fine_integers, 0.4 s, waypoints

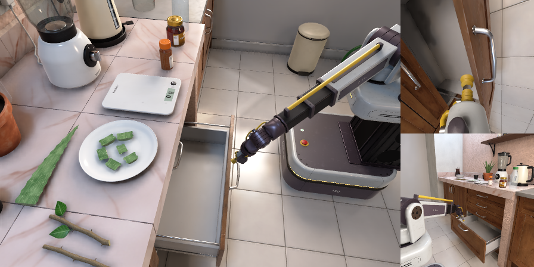R 621 383 462, 45 2 -90, -90 1 -45, 40. Camera 695 1049 1424, 8 -64 -77, -99 -14 2
62124,38311,46187,-19497,19661,-4423,4000

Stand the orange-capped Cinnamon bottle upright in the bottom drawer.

66185,36108,60295,-19470,19666,-3888,4000
